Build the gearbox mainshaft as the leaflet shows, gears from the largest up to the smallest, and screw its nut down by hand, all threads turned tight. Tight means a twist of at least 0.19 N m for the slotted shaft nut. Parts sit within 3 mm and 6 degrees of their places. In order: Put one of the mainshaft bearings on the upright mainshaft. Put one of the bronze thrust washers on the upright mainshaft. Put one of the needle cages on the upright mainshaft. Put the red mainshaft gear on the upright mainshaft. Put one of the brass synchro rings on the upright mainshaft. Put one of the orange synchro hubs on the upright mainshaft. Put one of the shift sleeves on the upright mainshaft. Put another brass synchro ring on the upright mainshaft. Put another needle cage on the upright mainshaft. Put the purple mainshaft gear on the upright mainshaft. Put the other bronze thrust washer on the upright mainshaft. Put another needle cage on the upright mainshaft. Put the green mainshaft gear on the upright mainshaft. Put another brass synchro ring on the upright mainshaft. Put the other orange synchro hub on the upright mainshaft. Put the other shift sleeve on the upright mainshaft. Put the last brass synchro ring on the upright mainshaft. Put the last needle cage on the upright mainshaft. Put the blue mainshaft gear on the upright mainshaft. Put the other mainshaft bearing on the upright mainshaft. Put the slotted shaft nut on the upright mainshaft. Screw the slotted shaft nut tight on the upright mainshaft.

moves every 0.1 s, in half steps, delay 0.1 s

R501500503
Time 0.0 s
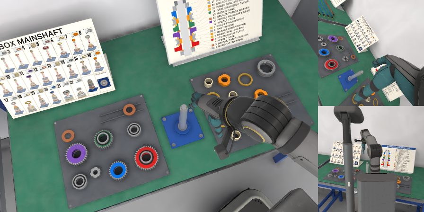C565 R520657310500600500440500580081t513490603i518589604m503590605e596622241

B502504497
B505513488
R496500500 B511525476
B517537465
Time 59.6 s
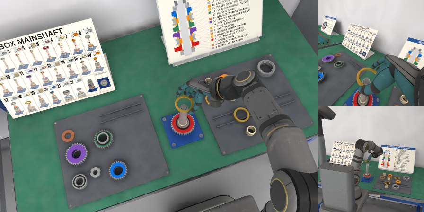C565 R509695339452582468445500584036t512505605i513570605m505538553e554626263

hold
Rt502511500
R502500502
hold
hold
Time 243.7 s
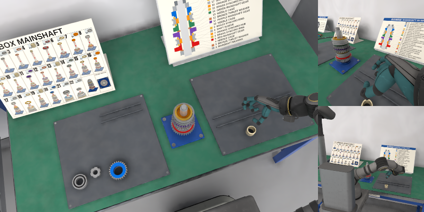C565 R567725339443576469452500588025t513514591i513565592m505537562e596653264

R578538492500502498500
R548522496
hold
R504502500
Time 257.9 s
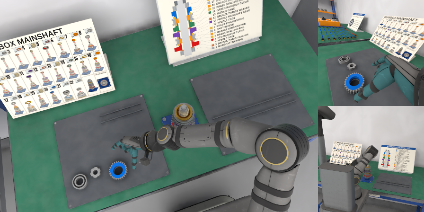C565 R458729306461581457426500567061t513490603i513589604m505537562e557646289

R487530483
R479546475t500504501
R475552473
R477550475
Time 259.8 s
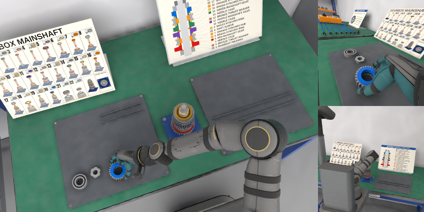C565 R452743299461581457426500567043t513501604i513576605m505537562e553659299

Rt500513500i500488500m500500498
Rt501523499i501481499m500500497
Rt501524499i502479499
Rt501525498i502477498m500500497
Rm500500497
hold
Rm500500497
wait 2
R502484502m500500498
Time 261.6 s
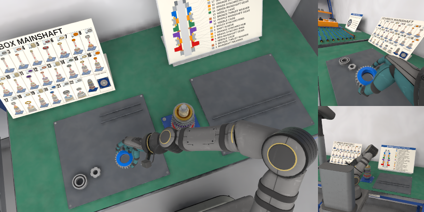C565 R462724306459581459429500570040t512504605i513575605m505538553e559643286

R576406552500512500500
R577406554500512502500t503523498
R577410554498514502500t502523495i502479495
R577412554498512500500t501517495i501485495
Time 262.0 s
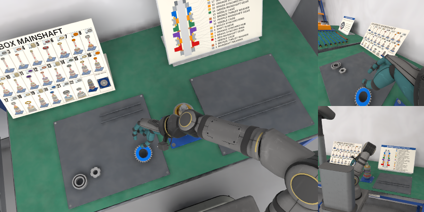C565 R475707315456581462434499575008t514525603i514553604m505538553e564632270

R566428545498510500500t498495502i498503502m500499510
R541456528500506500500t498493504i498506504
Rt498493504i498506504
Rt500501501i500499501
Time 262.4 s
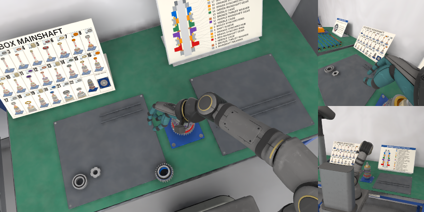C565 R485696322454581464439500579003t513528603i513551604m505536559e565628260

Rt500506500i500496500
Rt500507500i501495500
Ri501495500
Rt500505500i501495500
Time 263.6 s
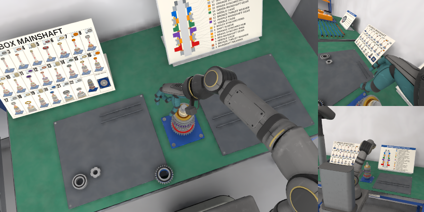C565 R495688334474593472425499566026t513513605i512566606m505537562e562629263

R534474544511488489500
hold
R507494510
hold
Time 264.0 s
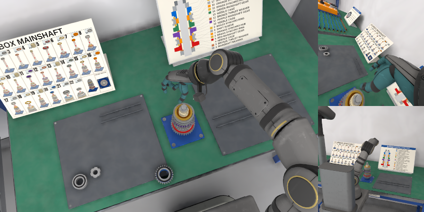C565 R501685341482596477420500560027t513512605i512567606m505537562e563630267

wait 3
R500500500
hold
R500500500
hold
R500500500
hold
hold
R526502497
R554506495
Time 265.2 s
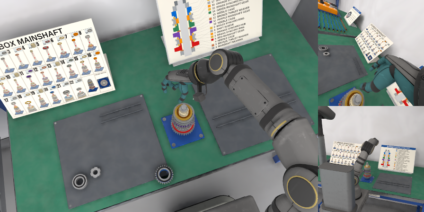C565 R501685341482596477420500561027t513512605i512567606m505537562e563630267

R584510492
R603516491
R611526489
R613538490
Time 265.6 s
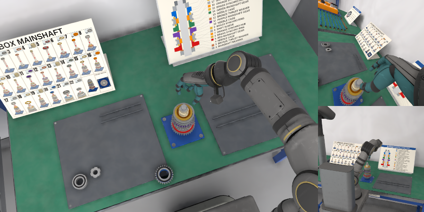C565 R513686340482596477421500561027t513512605i512567606m505537562e566630263

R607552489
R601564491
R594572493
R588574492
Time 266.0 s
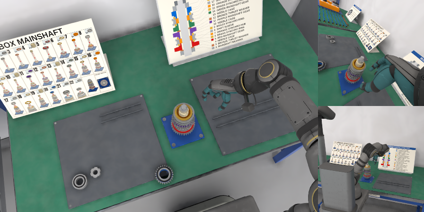C565 R533695338482596477420500561027t513512605i512567606m505537562e574632260

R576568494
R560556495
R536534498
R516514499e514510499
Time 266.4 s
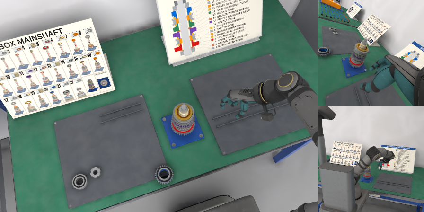C565 R546706336482596477420500561027t513512605i512567606m505537562e581637261

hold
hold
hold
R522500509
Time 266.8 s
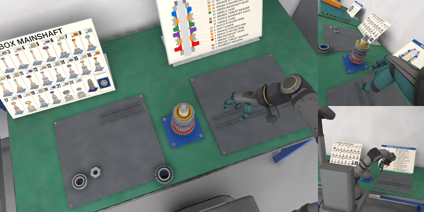C565 R550709336482596477420500561027t513512605i512567606m505537562e583638260

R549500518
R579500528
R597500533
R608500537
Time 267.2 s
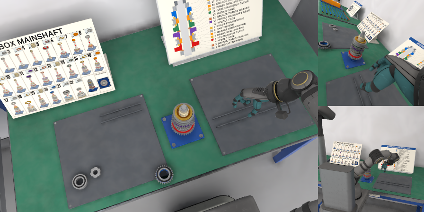C565 R559709339482596477420500561027t513512605i512567606m505537562e585641262

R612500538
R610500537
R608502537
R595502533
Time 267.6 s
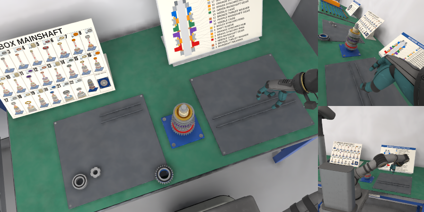C565 R580709346482596477420500560027t513512605i512567606m505537562e591649268

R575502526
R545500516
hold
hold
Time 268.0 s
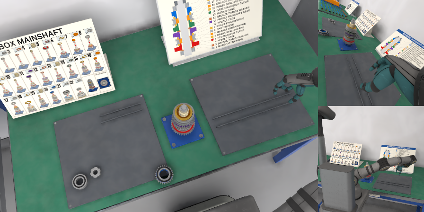C565 R592710350482596476420500560027t513512605i512567606m505537562e592659276

hold
hold
R476490493
R451478484
R421466474
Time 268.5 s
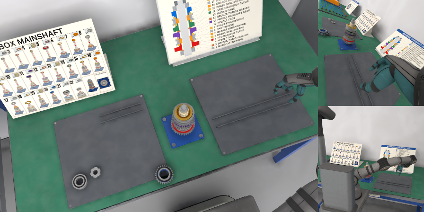C565 R591709350482596477420500561027t513512605i512567606m505537562e592659276

R405460469
R396458465e474434451
R392456465
R390456463
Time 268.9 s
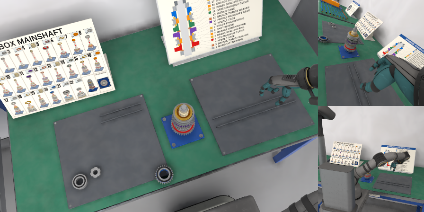C565 R576703345483596477421500561027t513512605i512567606m505537562e589646267

R390456465
R392456465
R392456465
R392456465
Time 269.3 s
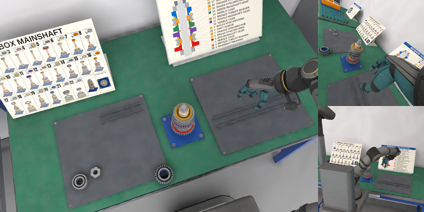C565 R556695338483596477421500561027t513512605i512567606m505537562e580635259

R392458465
R392462465e436464465
R390470465e434470467
R388490462e437476469
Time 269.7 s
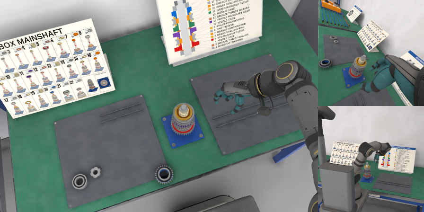C565 R536687332483596477421500561027t513512605i512567606m505537562e568627252

R388512462e447482475
R394536465e465490486
R400552467e476494497
R403562467e474496505
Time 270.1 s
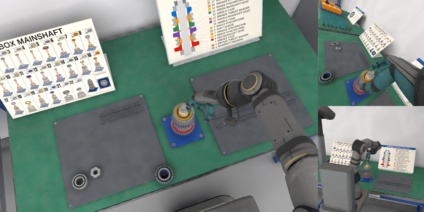C565 R516688325483596477420501561027t513512605i512567606m505537562e558624248

R407566469
R417564472
R427556476
R435548481
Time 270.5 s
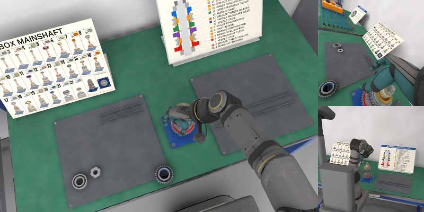C565 R499700319483596476420501560027t513512605i512567606m505537562e551623249

R439544481
R449540483
R466526490
hold
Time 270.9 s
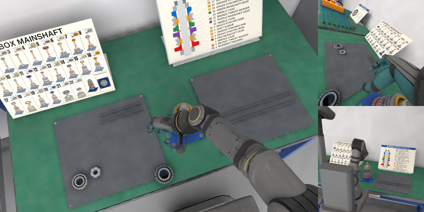C565 R487708315483596476420501560027t513512605i512567606m505537562e552624255

hold
hold
R511482519500508500500
R522464537500518500500
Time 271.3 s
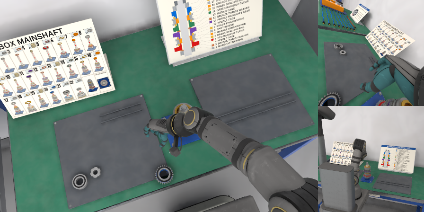C565 R485709315482596477421500561027t513512605i512567606m505537562e552624256

R531450554500528500500
R535444558500534500500
R537442560500538500500
R537442560500540500500
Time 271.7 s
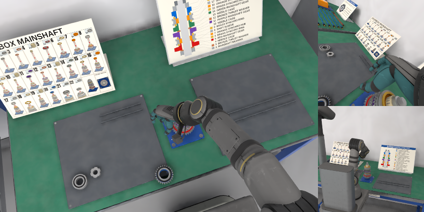C565 R491700324479596480433500574027t513512605i512567606m505537562e547623251

R537442562500542500500
R537440564500540500500
R535442560500532500500
R531450554500520500500
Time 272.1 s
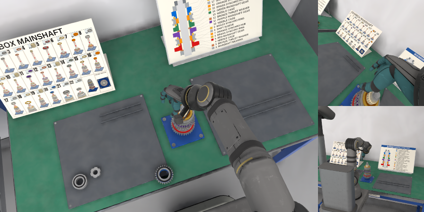C565 R497690335474596486453501588027t513512605i512567606m505537562e542622248

R520468535500510500500
R509486518
R502496504502502500500
hold
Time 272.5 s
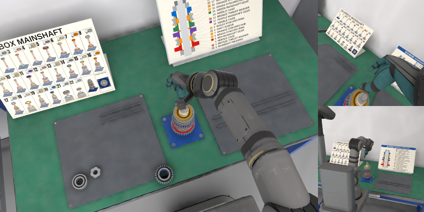C565 R501684341473596487459501591027t513512605i512567606m505537562e548623251

hold
hold
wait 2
Re494500500
R500500502e490500500
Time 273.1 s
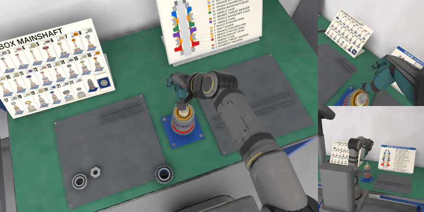C565 R501684341473596488460500591027t513512605i512567606m505537562e547623250

Re490500500
hold
hold
Re492500500
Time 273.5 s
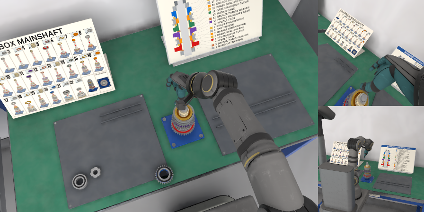C565 R500684341473596488460500591027t513512605i512567606m505537562e545623250

hold
hold
hold
hold
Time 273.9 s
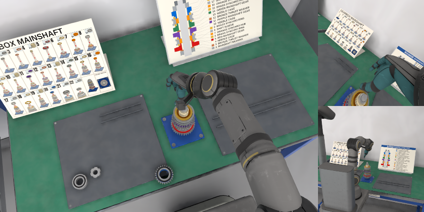C565 R501684341473596488460500591027t513512605i512567606m505537562e544623250

hold
hold
R495518482500504494500t500498500i500501500
R486538461503510488500t500493500i500507500e494496468
R477556441505516478500t500487500i500512500e498496454
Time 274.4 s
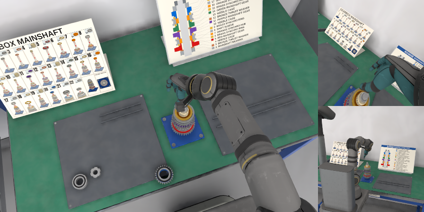C565 R500686339475596489461501592028t513511605i512567606m505537562e544623249

R472568427505522472500t500484500i500516500
R468576416508526466500
R468568420510526466500
R473560437508524468500
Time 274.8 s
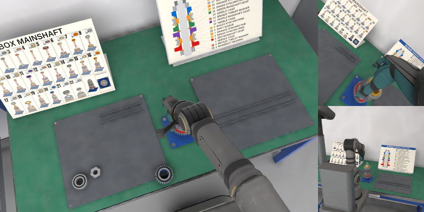C565 R496698327490599494473503596052t512495605i512584605m505537562e543622241

R475560441508524468500
R477558441508524468500
R477558441508524468500
R475558441508526468500
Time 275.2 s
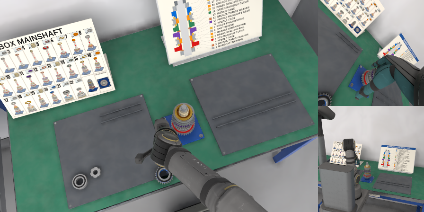C565 R492709316510599498489503599053t512494605i512583606m505537562e541622241

R473562439508526468500
R471566435509524470500
R471570431509522470500
R475566433507518476500
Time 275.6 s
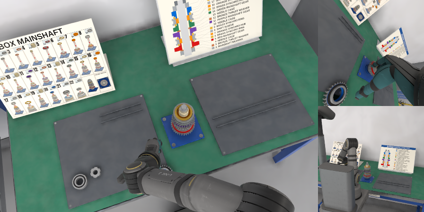C565 R488721304529596500504498600053t513494605i512583606m505537562e534625255

R481556443503514484500
R490534465500508492500
hold
hold
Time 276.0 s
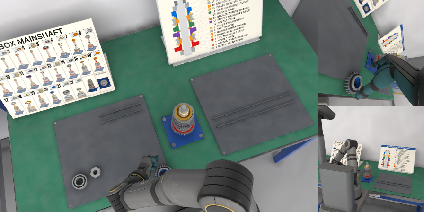C565 R484729295538592500512495599053t513495605i512583606m505537562e523632266

R502500500
hold
R502502500
R510516500
R516534501498500500500
R524550501496500500500
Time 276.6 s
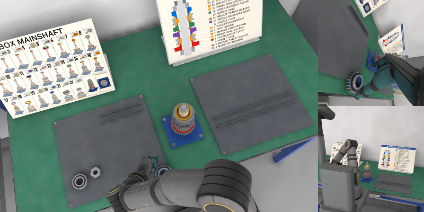C565 R485731294538592500512495599053t513495605i512583606m505537562e522632267

R526556503496500502500e491520530
R526554501496500502500
R520546501
R516534499
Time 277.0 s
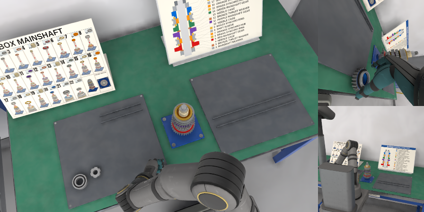C565 R489740294538592497512498599053t513494605i512583606m505537562e520636271

R510524500
R506512500
hold
hold
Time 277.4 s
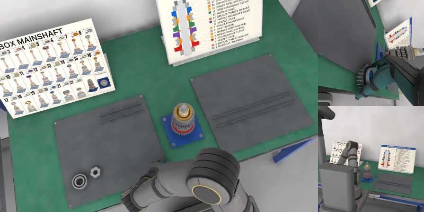C565 R491745294538592497512498599053t513495605i512583606m505537562e519638273

Rt500502500i500499500
Rt500504500i500497500
Ri500498500
Rt500503500i500501499
R502500500t500503500i500506499
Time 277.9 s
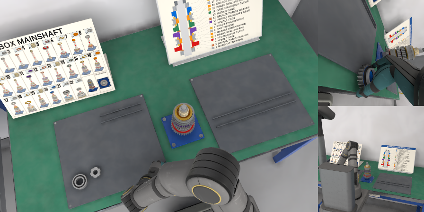C565 R491745294538592497512498599047t513498605i513579607m505537562e519638273

Rt500503500
Rt500503500
Rt500503500i500504499
hold
